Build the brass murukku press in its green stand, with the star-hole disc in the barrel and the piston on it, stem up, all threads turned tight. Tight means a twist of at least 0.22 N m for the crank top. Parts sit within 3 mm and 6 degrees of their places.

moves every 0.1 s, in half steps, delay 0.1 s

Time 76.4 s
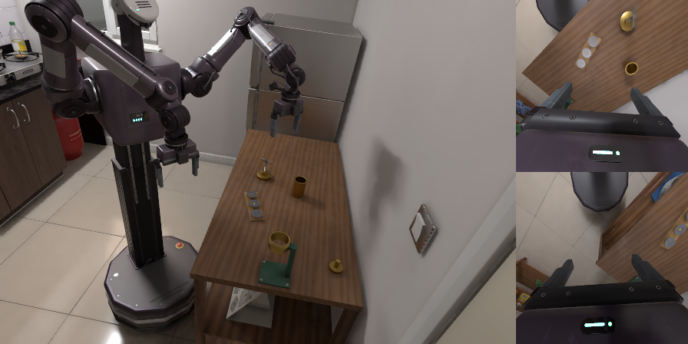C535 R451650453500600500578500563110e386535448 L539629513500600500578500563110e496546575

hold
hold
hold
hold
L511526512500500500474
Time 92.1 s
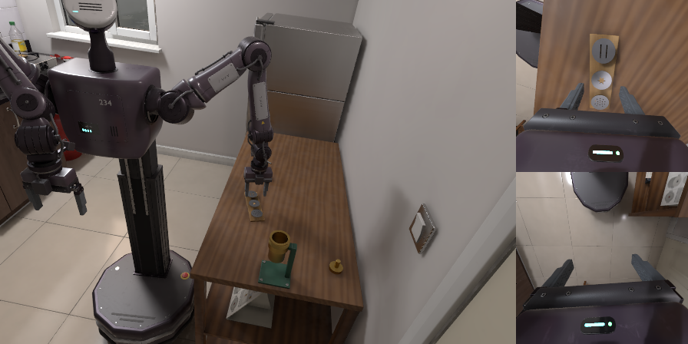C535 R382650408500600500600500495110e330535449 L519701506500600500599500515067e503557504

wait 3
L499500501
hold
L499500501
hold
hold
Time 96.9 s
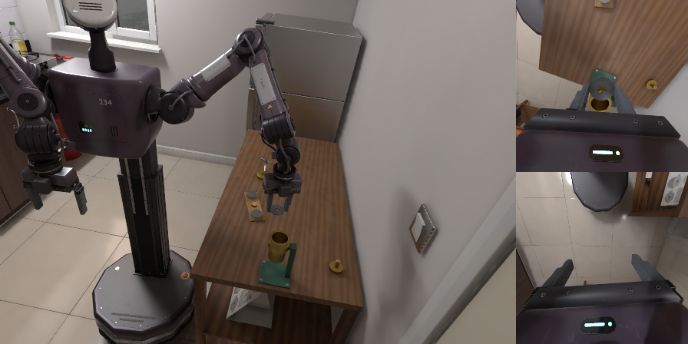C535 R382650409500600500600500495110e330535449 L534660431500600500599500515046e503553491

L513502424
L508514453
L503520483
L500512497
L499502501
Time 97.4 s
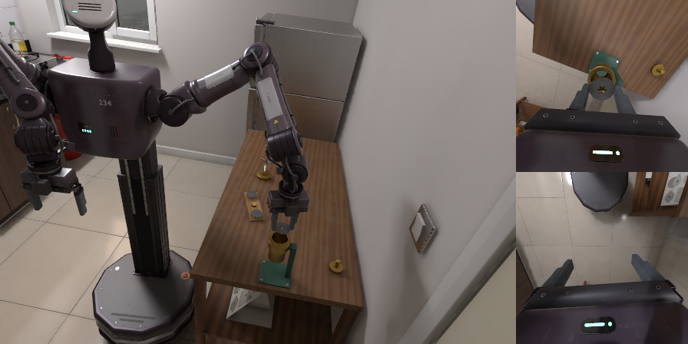C535 R382650408500600500600500495110e329535449 L536663419500600500599500515046e508558482

hold
hold
L497510503
L497522503
L496524504
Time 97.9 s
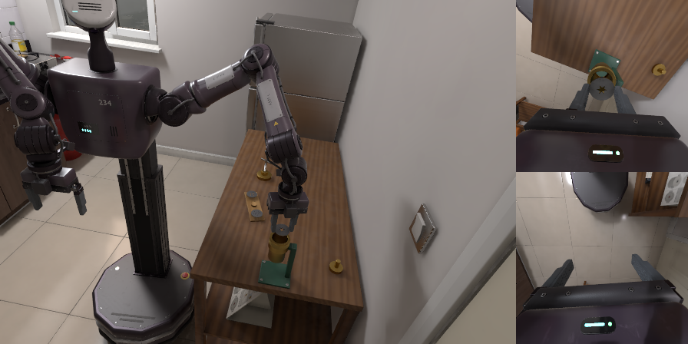C535 R382650408500600500600500495110e329535449 L536666419500600500599500515046e508560481

L496520504
L497520503
L497520503
L497514503
hold
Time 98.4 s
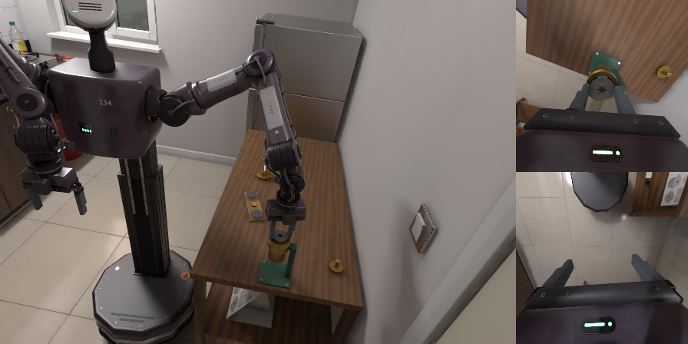C535 R382650408500600500600500495110e329535449 L535672419500600500599500515046e510563480

L499502504
L497502503
hold
hold
hold
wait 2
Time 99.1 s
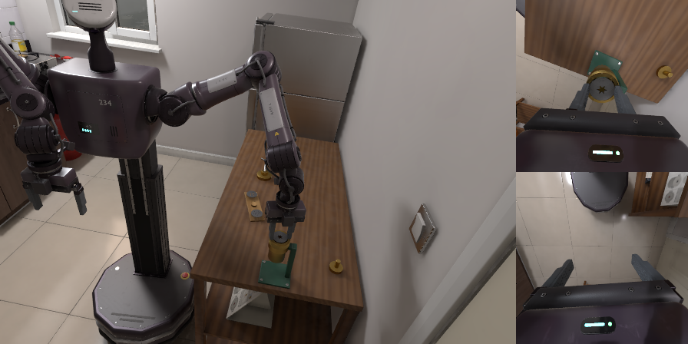C535 R382650408500600500600500495110e329535449 L535672419500600500599500515046e510563480

L499500504501500499510
L499500504501500499508
hold
hold
hold
hold
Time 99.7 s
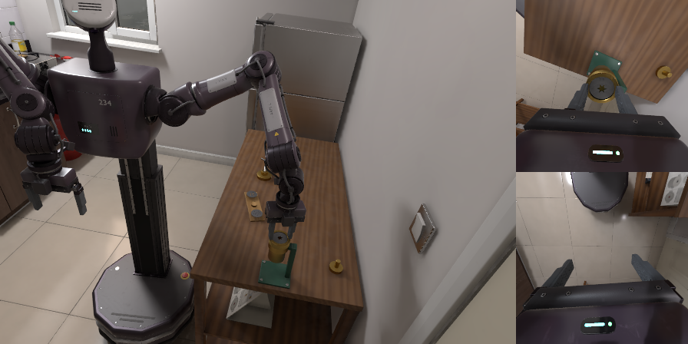C535 R382650408500600500600500495110e329535449 L535672419500600500599500515054e510563480

hold
hold
L497486503
L500468503500500500484
L514446503e484474501
L532436508e482470495
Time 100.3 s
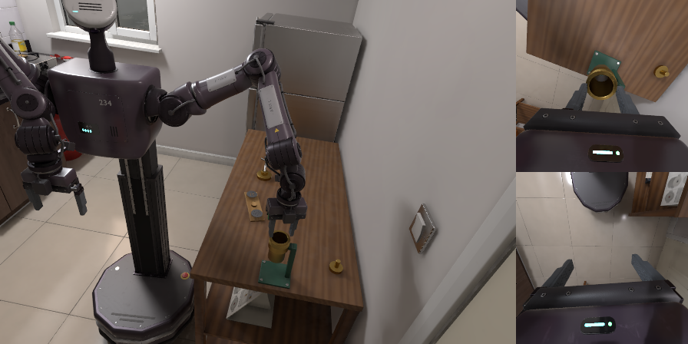C535 R382651408500600500600500495110e329535449 L537666419500600500599500515054e508560481

L559442512
L580458514
L590468516
L587470516
L575472514
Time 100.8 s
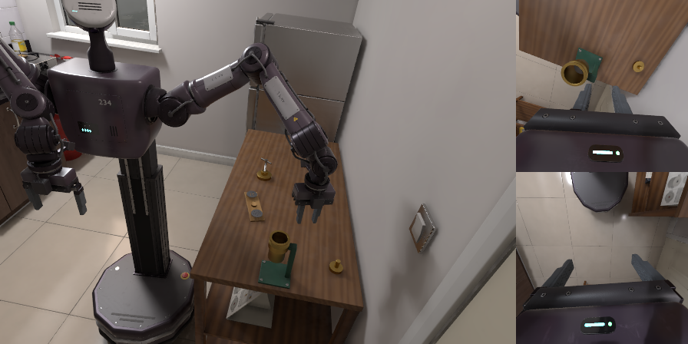C535 R382650408500600500600500495110e330535449 L561654423500600500599500515038e507558475

L559474512
L542480509
L530486508
L514492506
hold
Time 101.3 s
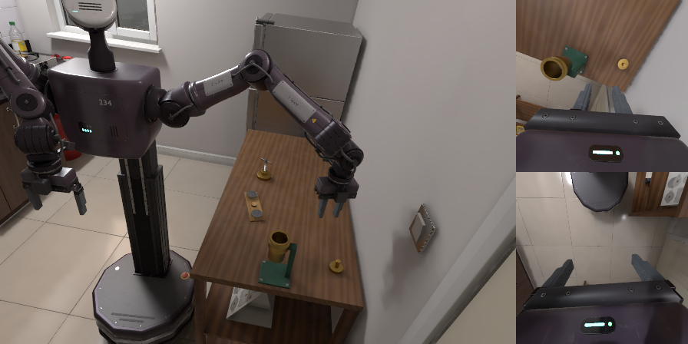C535 R382650408500600500600500495110e329535449 L570651424500600500599500515038e508560469

hold
hold
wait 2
L497496506
hold
hold
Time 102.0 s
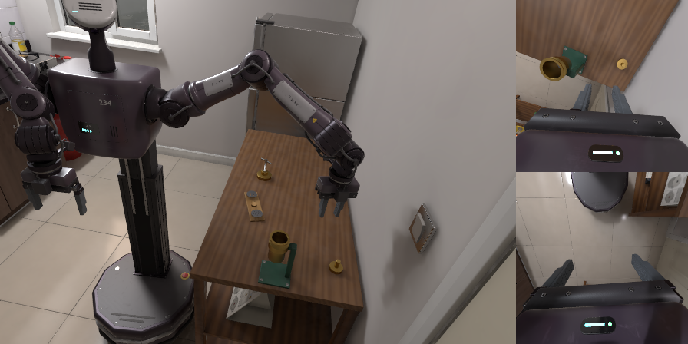C535 R382650408500600500600500495110e329535449 L570650424500600500599500515038e507560470

hold
R497502503 L497502503
R497512503e506514497 L497512503e499514493
R497526503e504530499 L496526504e497528494
R499538501e504542496 L497536503e500542494
R499548501e506546492 L497546503e504548496
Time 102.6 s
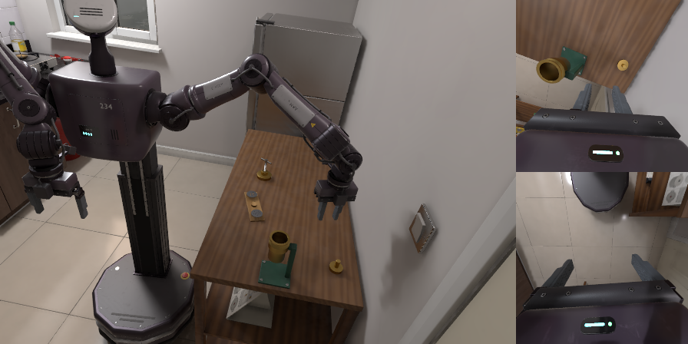C535 R382658408500600500600500495110e330541448 L570657424500600500599500515038e507565470

R499548501e507544493 L497546503e504548496
R499544504e506544494 L497544503e503546494
R499538504e503542497 L497538503e500544494
R497538503e503542497 L496536504e500544494
R497536503e504542499 L497536503e500544494
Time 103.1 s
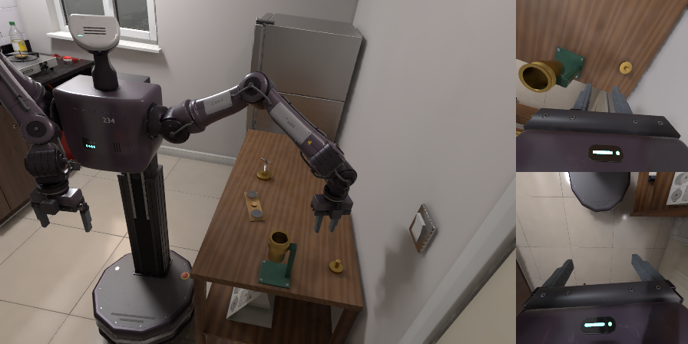C535 R382669408500600500600500495110e330552448 L570669424500600500599500515038e508577470

R497538503e504542499 L497538503e500544494
R499540501e504542499 L497538503e500544494
R499540501e503542497 L497538503e500544494
R499538501e503542497 L499538501e500544494
R497532503e501540501 L497532503e500542494
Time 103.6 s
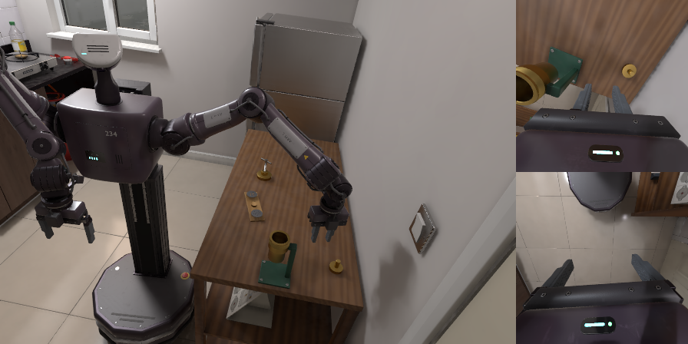C535 R382681408500600500600500495110e330564448 L570681424500600500599500515038e508588470

R497520503e500532506 L497518503e497532494
R497508503 L497504503
hold
hold
hold
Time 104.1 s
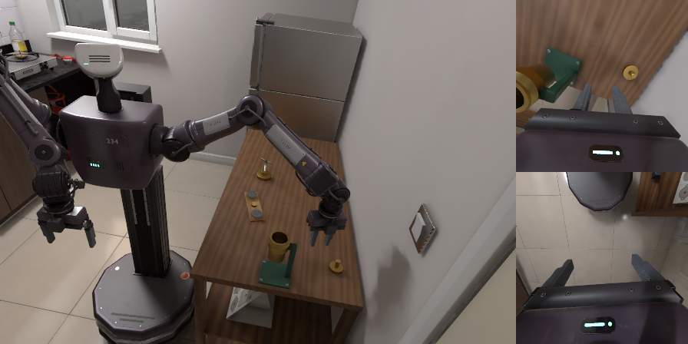C535 R382683409500600500600500495110e329568449 L570683424500600500599500515038e507592470

hold
L523512506
L548526512
L565536515
L569540514
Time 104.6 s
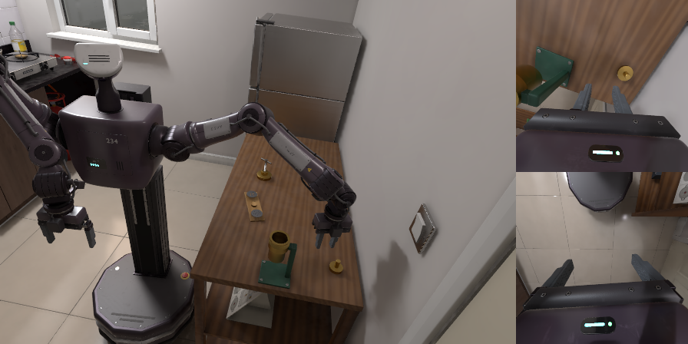C535 R382683408500600500600500495110e329568449 L581689426500600501599500515038e510599464

L562536515499500499500
L551526515
L535516511
L522512509
L510506504
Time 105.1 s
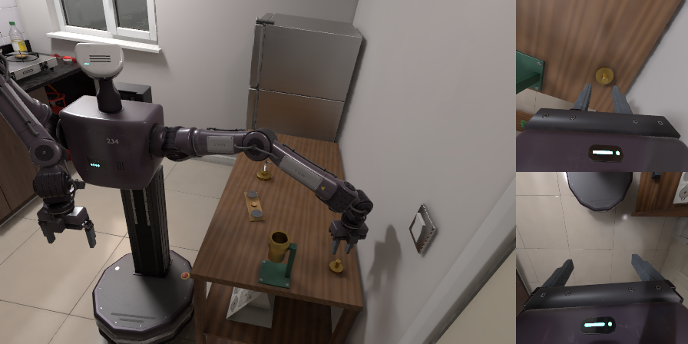C535 R382683408500600500600500495110e329568449 L593696429500600500599500515038e513613457

hold
L497496503
hold
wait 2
L496522504
L496546504
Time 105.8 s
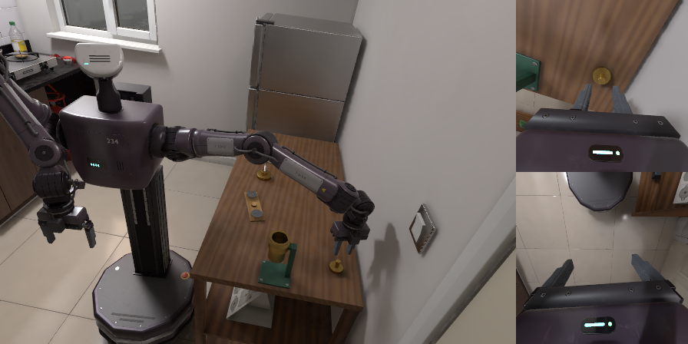C535 R382683408500600500600500495110e329568449 L593698428500600500599500515038e514615457

L496552504
L497542503
L496524504
hold
hold
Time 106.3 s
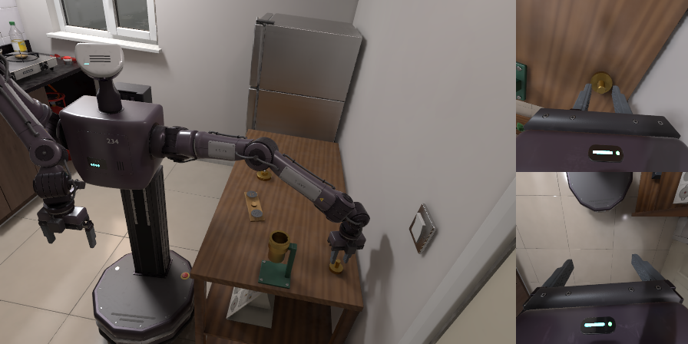C535 R382683408500600500600500495110e329568449 L593708429500600500599500515038e515620457

L494496503500500500462
L496496501
hold
hold
hold
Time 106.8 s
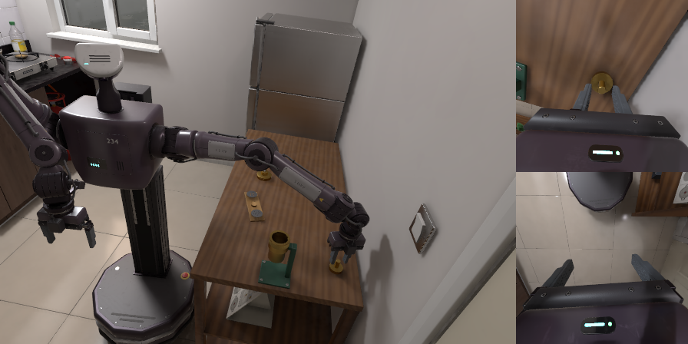C535 R382683408500600500600500495110e329568449 L593707428500600500599500515033e515620457

hold
hold
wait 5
L493496504
hold
hold
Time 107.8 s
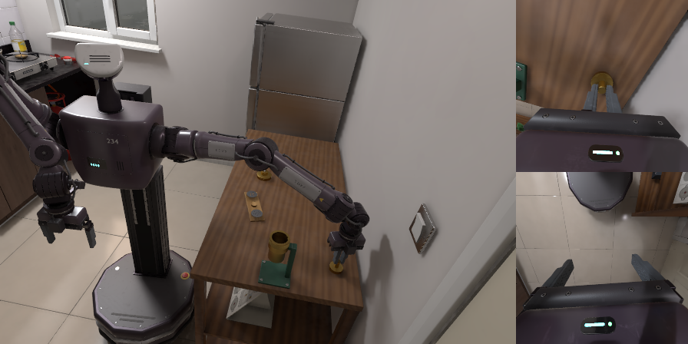C535 R382683408500600500600500495110e329568449 L593707429500600500599500515015e515620457

hold
L496482504
L494464503
L489438500
L477420500
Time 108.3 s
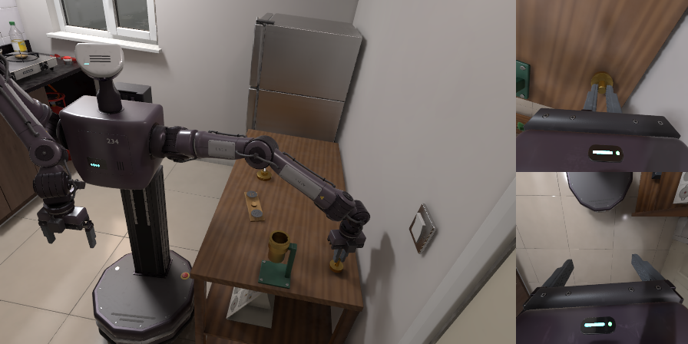C535 R382683408500600500600500495110e329568449 L592701428500600500599500515015e514615458

L459412495
L446412493
L442412495
L439412495
L439414495499500501500
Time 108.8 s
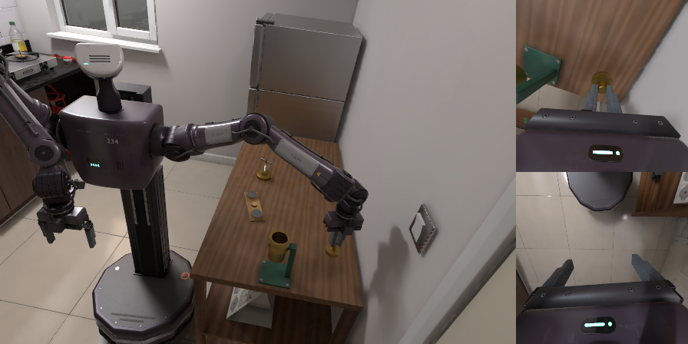C535 R381683408500600500600500495110e329568449 L581680427500600500599500515015e508595464

L439416492
L435420490e459442512
L428426489
L415442487501500499500
L405458486501500496500e477468545
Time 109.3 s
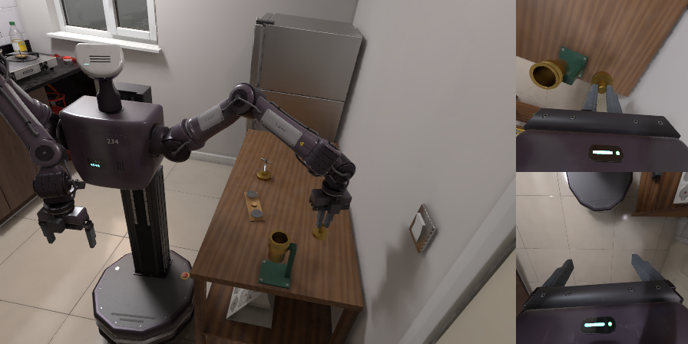C535 R382683408500600500600500495110e329568449 L563659424500600499599500515015e497579472

L403476486502500493500
L404490484500500492500
L413498487502500490500
L428504489502500490500
L453514492502500493500
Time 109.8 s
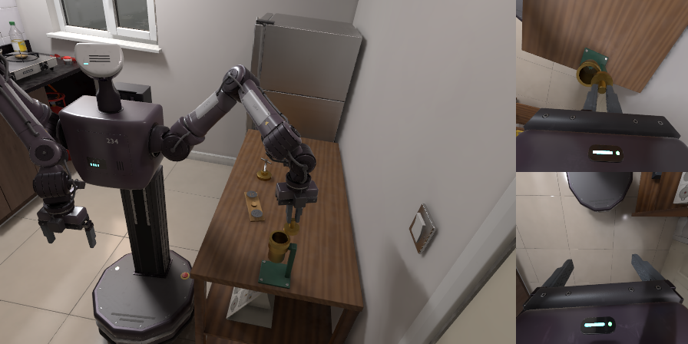C535 R382683409500600500600500495110e330568449 L537656419510599501598490515015e494575486

L477520497501500496500
L490514501
hold
L497496503
hold
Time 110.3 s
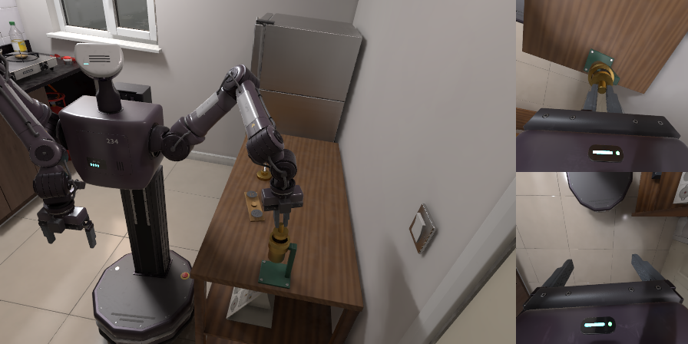C535 R382683408500600500600500495110e330568449 L534659419512599502598488515015e495576486

hold
hold
L501498501
hold
L499498501
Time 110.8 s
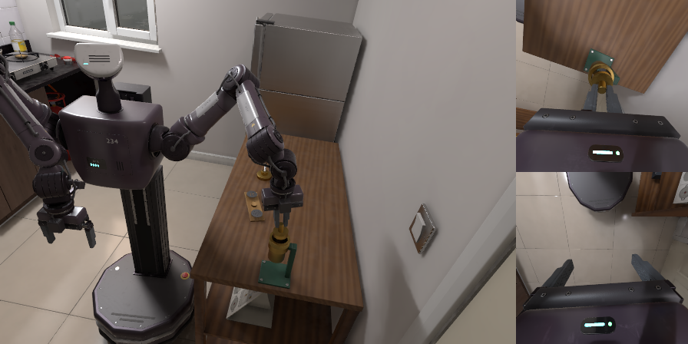C535 R382683408500600500600500495110e330568449 L535659419512599502598488515015e495576486

hold
hold
hold
L497504506
L497512506499500499500
L499512504
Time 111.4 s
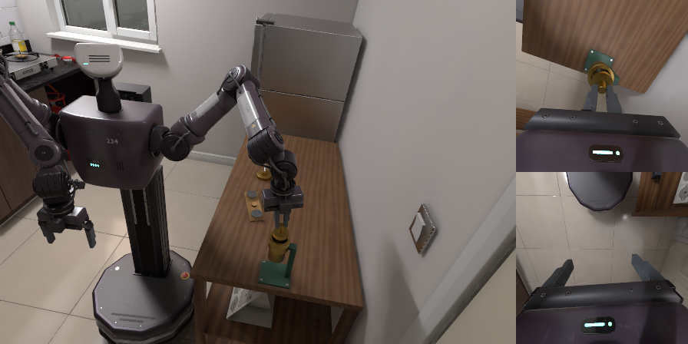C535 R382683408500600500600500495110e330568449 L534661419512599502598488515015e496577486

L499508504
L494504503
L490500501
L493504501500500503500
L497508503500500506500
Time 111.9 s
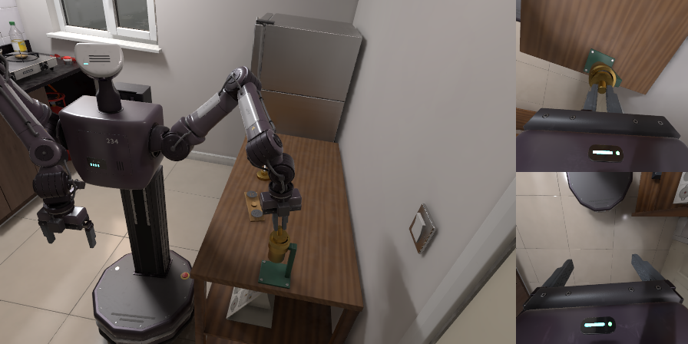C535 R382683408500600500600500495110e330568449 L534663419511599501598489515015e497578487

L499506504
hold
hold
R497498503 L496496501
L497498503499500501500
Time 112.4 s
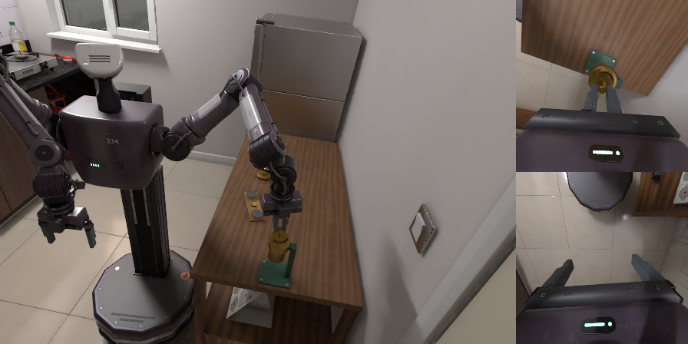C535 R382683408500600500600500495110e329568449 L534664419510599501598490515015e497578487

L500506503497500508500
L504516504497500514500
L506536503498500513500
L503554503500500508500
L500554503
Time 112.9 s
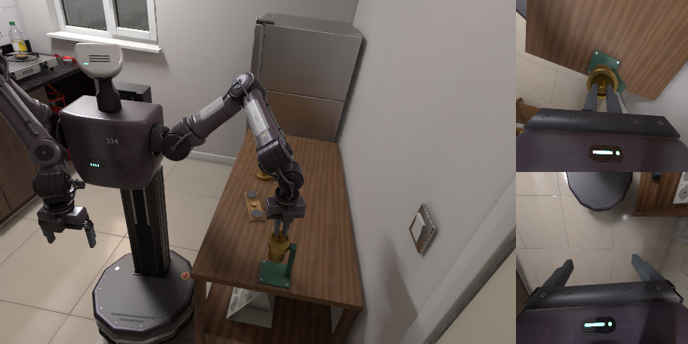C535 R382683408500600500600500495110e330568449 L535672419500600500599499515015e502583486

L499544501499500501510e516518493
L497524503499500499505
hold
L497496503500500500500
hold
